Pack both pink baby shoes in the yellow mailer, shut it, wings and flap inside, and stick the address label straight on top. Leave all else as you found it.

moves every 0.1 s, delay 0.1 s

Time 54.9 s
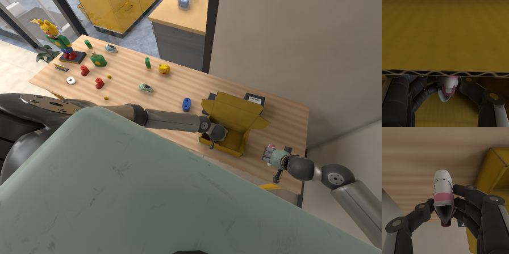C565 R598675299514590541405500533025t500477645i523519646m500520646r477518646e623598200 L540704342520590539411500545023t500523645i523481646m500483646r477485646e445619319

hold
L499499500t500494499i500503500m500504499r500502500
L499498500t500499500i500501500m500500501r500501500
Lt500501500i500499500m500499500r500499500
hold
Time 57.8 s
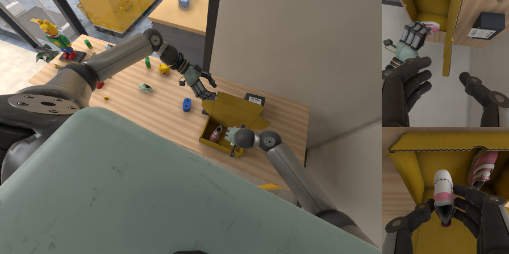C566 R556680326514590541405500533025t500478645i523519646m500520646r477518646e598621232 L525634365579553468537501593045t500532645i523470646m500470646r477470646e411589335

hold
R499498496
L499499498
hold
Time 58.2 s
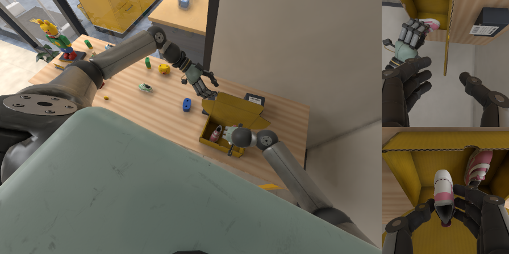C565 R555680327515590541405500533025t500478645i523519646m500520646r477518646e597621235 L525634366578553467539500592045t500532645i523470646m500470646r477470646e415589338

R502500501
R503500500 L502500500
hold
hold
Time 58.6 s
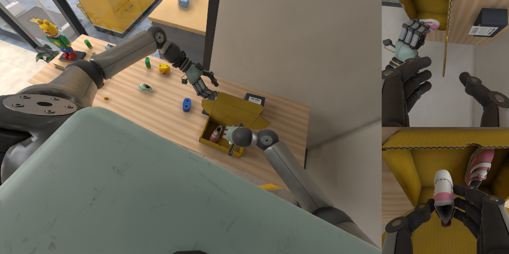C566 R556680327515590541406500533025t500478645i523519646m500520646r477518646e597621234 L526635366578553467539501592045t500532645i523470646m500470646r477470646e416589338

R500499499
hold
R500501500 L501500498t500498500i500501500m500501500r500501500
R502512502 L506502496t500495500i500504500m500504500r500505500
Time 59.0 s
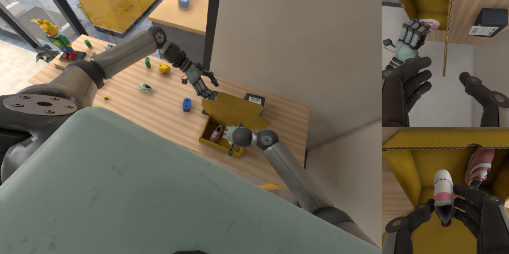C566 R556681327514590541405500533025t500478645i523519646m500520646r477518646e597621235 L526635366578553467539500592044t500532645i523470646m500470646r477470646e416589338

R503525504 L512504493501500500500
R504534502 L517508491t500495500i500504500m500504500r500505500
R502536499 L519511490t500495500i500504500m500504500r500505500
R501533498 L518510490t500495500i500504500m500504500r500505500
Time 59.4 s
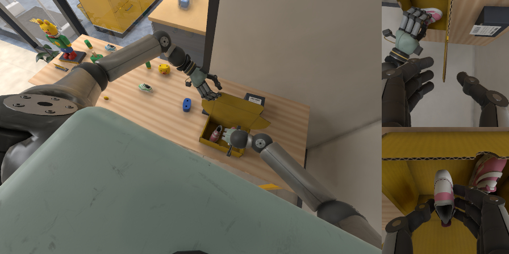C566 R557692329515590541406501533025t500478645i523519646m500520646r477518646e601617238 L531638364578553467539500592036t500527645i523474646m500474646r477475646e418591338

R500528499 L516509491t500495500i500504500m500504500r500505500
R500522499 L512507494t500495500i500504500m500504500r500505500
R500518499 L507505495t500495500i500504500m500504500r500504500
R500509498 L503501497t500495500i500504500m500504500r500505500
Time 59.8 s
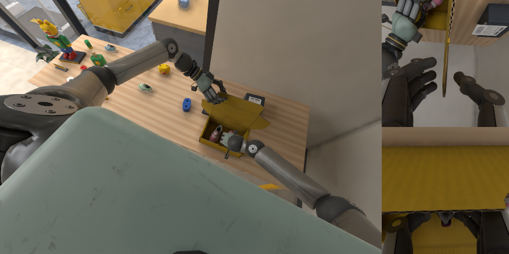C565 R557705329515590541406500533025t500477645i523519646m500519645r477517645e600617241 L538642361578553467539500592025t500521645i523479646m500479646r477481646e423595338

Lt500495500i500504500m500504500r500505500
R500504498 Lt500495500i500504500m500504500
Lt500495500i500504500m500504500r500505500
Lt500495500i500504500m500504500r500505500
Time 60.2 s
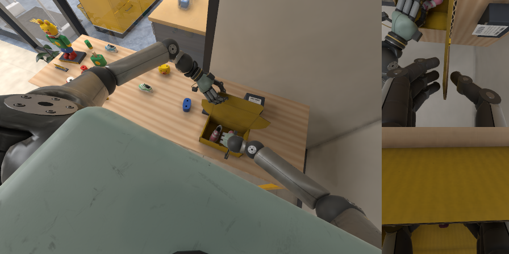C565 R557705330514590542406500533024t500477645i523518646m500519645r477517645e600617242 L538642361578553467539500592015t500516645i523483646m500483646r477486646e424595338

Lt500495500i500504500m500504500
L500498498t500495500i500504500m500504500r500505500
Lt500495500i500504500m500504500r500505500
Lt500495500i500504500m500504500r500505500
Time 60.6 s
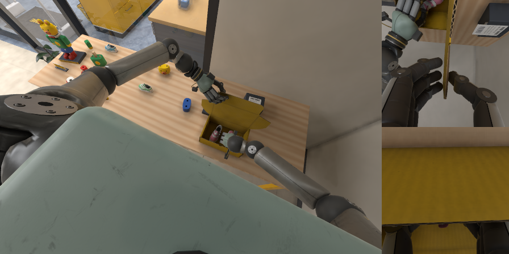C565 R557705330514590542406500533024t500477645i523518646m500519645r477517645e600617242 L538642361578553467539500592007t500511645i523487646m500487646r477491647e424595338

Lt500499500i500504500m500504500r500505500
L500499498i500504501m500504501r500500499
Lt500501499i500504500m500504500r500500499
Rt500513496m500493498r500499500 Li500505500m500505500
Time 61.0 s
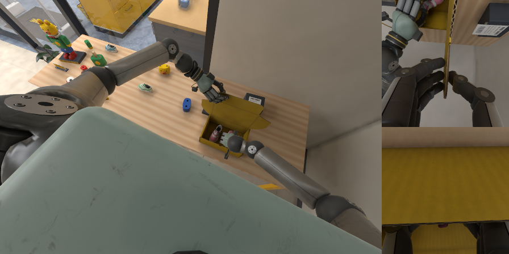C565 R557705330514590542406500533024t500477645i523518645m500519645r477517645e601617242 L538642361578553467539500592002t500511646i523491647m500491647r477492647e423595338

L501499499501500499500t500496498i500501499m500501499r500502499
R500503497 L500499499503500499500t500491497i500502499m500502499r500505499
R500502497 L500499498506500497500t500486495i500504498m500504498r500507498
L499499497511500495500t500486494i500506497m500506497r500507497
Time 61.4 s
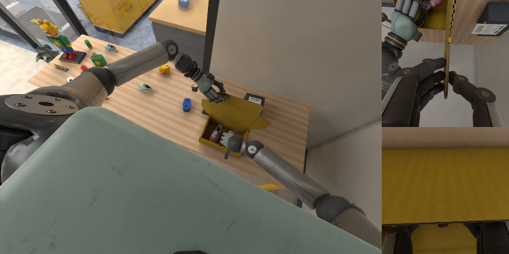C565 R557705329514590542406500533024t500477645i523518646m500519645r477517645e600617242 L538642361579553469539496592000t500510645i523492647m500493647r477493646e423595337

L498499494518500492500
L497500491525500489500i500508496
L496501489529500488500r500505498
L495503488530500487500i500511496r500503499
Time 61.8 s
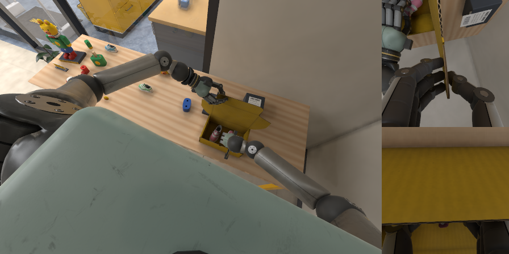C565 R557705329514590542405500533024t500477645i523518646m500519645r477517645e601617241 L537642358585550485536464586000t500509645i523489647m500493646r477496645e413597331

L495506487531500486500
L496508487532500485500r500500501
L496511488532501486500t500488494i500512496m500505498r500502499
L497514489533501486500
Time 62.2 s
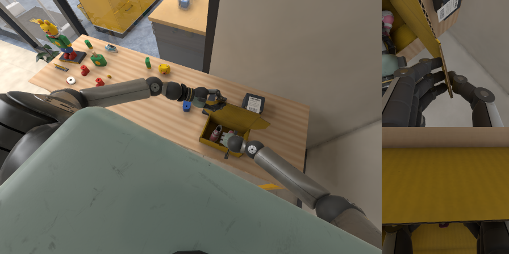C565 R557705330514590542406500533024t500477645i523519646m500519645r477517645e601617242 L535645354595531506523419554000t500510645i523488647m500493646r477498645e400601317

L498516491533500485500i500513495
L498517492534500485500
L499518494534500486500
L501518497533500486500
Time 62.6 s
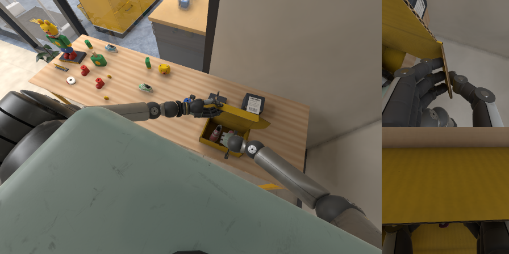C565 R557705330514590542405500533024t500477645i523519646m500519645r477517645e601617242 L534650351599508515506401514000t500510645i523490647m500494646r477498644e400607310

L501517499531500486500
L502516500529500487500
L502512500522500491500
L502506500511501496500t500486494i500509496m500503499r500503499
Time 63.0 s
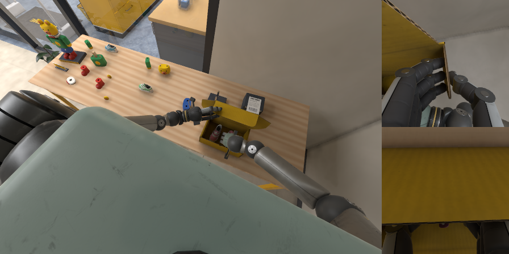C565 R557705330514590542405500533024t500477645i523519646m500519645r477517645e601617242 L534656351598482514487405470000t500510645i523491646m500494646r477497645e410616306

hold
L501500499500500500500
hold
hold
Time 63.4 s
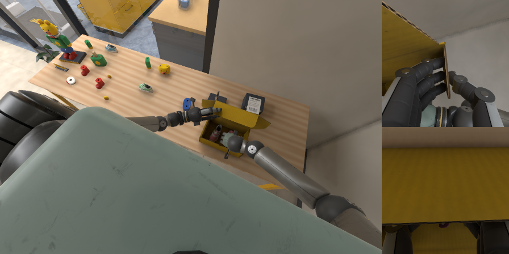C565 R557705330514590542405500533024t500477645i523519646m500519645r477517645e601617242 L534656351597480512485408465000t500510645i523491646m500493646r477497645e413617306

R500502498t500507498i500497499m500496499r500499500 L501496499489500505500t500493497i500505498m500502499r500502499
R500500498t500501500i500499500m500499500r500499500 L501491499479500509500t500499500i500501500m500501500r500501500
R500499499t500499500i500501500m500501500r500501500 L501490498476500511500t500501500i500499500m500499500r500499500
R500499499 L501490499475500511500i500499500
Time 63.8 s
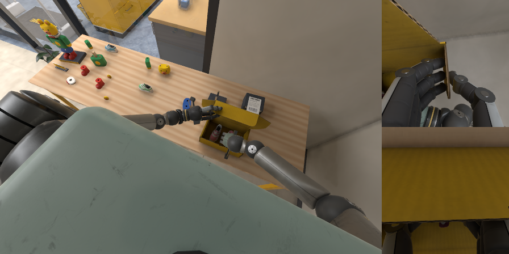C565 R557705330514590541405500533027t500475645i523519646m500520645r477517646e601617242 L534654351599494516495401489001t500512646i523491647m500493646r477497645e406613307

R501498499t500500499i500501500m500501500r500502500 L500489498475500511500t500500499i500498500m500498500r500498500
R501496499t500500499i500501500m500501500r500502500 L498489498476500510500t500500499i500498500m500498500
R500486499t500496500i500505500m500504500r500505500 L492490498482500508500t500504499i500495500m500495500r500495500
R499474497501500500500t500493500i500510500m500508500r500510500 L484491498489500505500t500508499i500492500m500491500r500489501
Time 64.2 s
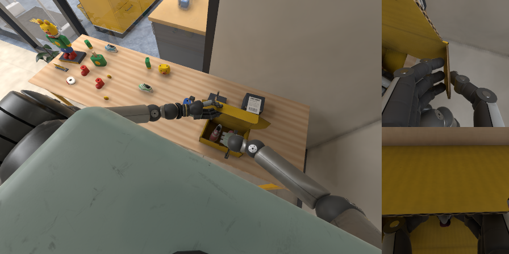C565 R557703330515590541405500533030t500474645i523521646m500522645r477519646e600617242 L533650351598512515508403521005t500513645i523489646m500492646r477495645e400607309

R498462494i500509500m500509501r500509501 L477492496494501502500t500512499i500489500m500488500r500486501
R498456491t500497500i500505501m500505501 L472493497497500501500t500515498i500488500m500487500r500484501
R505459490501496500500e507500485 L471496502492499504500t500514499i500489500m500488500r500486501
R513465488503491500500 L472500508484498508500t500507500i500493500
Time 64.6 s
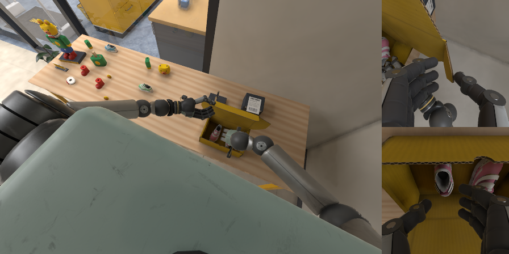C565 R557685327513589543405500530043t500469645i523529647m500530646r477528647e604617235 L521648350597519513514407533032t500527644i523476646m500478646r477478646e390596310

R524473486505484501500r500501500 L473502514479497511500t500502501i500497500
R530481484506478502500 L474504515478496512500t500499501
R534483483507475502500 L475504516477496512500
R535483483508474502500 L475505516476496512500
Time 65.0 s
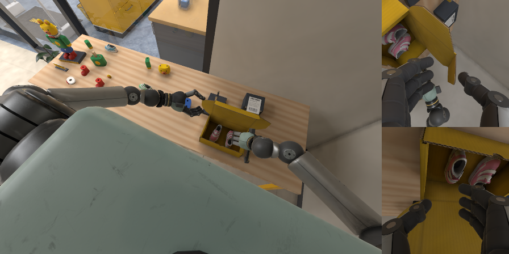C565 R567676321500586551400497505043t500469645i523529647m500530646r477529647e616608226 L510650356593537509524423559039t500530645i523473646m500473646r477474647e386588312

R535483483509475502500 L483506516476497512500
R534484484508475502500 L493508517476497512500
R534484484508475502500 L503510518476496512500
R535484487508475503500 L510511518477496513500
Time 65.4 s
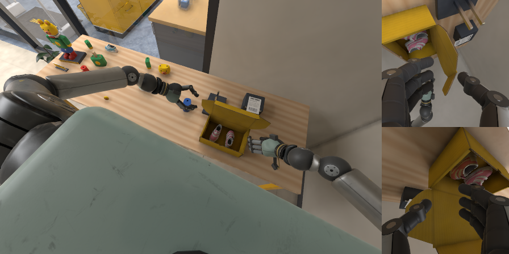C565 R584668314474578557407497462043t500469645i523529647m500530646r477529647e632587207 L504654365583555495531460586039t500529645i523473646m500473646r477473647e391586321

R533486493508475503500 L513511518476497513500
R529488503508475502500 L512509516478497512500
R525490518508475502500 L507505509487498507500
R521491532508475502500 L502501502496500503500
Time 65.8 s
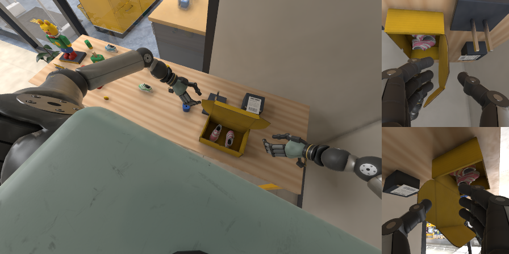C565 R596662316451570552428501431043t500469645i523529647m500530646r477529647e634581208 L509658371575564481531492595039t500529645i523473646m500473646r477473647e405591331

R517492540508475502500
R514493540507476502500e493497574 L498499499500500500500
R508495525504486501500e495492551
hold
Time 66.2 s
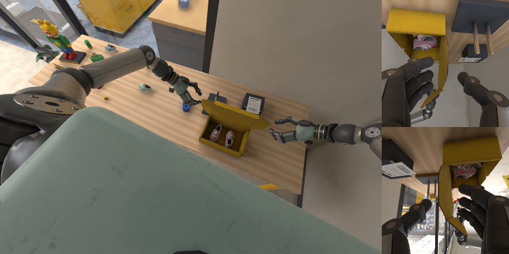C566 R602659330434564540453507412043t500469645i523529647m500530646r477529647e632581233 L508658371574564480531493595039t500529645i523473646m500473646r477473647e406591331

R500500497 L500498497
hold
hold
R500500500500500500500
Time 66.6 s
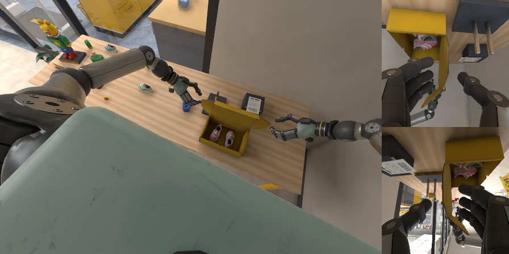C565 R602659331435564540453507412043t500469645i523529647m500530646r477529647e632581234 L508658371574564480532493595039t500529645i523473646m500473646r477473647e406591332

L500501501
hold
L499499499
hold
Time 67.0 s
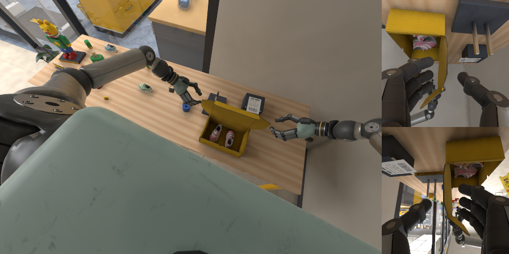C566 R602660331434564540454507412043t500469645i523529647m500530646r477529647e632581234 L509659371574564480532493595039t500529645i523473646m500473646r477473647e406591331

hold
R500499499
R498502501t500503500i500496500m500497500r500497500 L503503499501500500500t500497500i500503500m500503500r500504500
R494506503502500499500t500505500i500494500m500495500r500495500 L507508497502500499500t500495500i500505500m500504500r500505500
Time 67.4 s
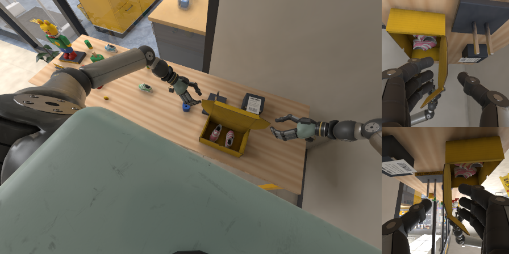C565 R602660331435564540453507412043t500469645i523529647m500530646r477529647e632581234 L508659371574564480531493595039t500529645i523473646m500473646r477473647e406591332

R489510506 L512512495r500505500
R486513507t500505500i500494500m500496500r500495500 L515514495t500495500i500505500m500504500r500505500
R485514508t500505500i500494500m500496500r500495500 L517514495501500500500t500495500i500505500m500504500r500505500
R485513508i500494500m500496500r500495500 L516513495t500495500i500505500m500504500r500505500
